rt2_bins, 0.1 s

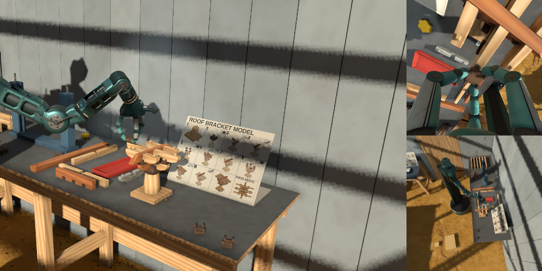R 631 147 219, -1 0 -100, -61 -79 0, 33, tips 0 -22 151, 22 13 152, -24 14 152. Base. Camera 760 -1360 696, 10 95 -29, 99 -8 7

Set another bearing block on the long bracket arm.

0 128 128 127 128 128 129 223 128 128 128 128 128 128 128 128 128 128 128 128
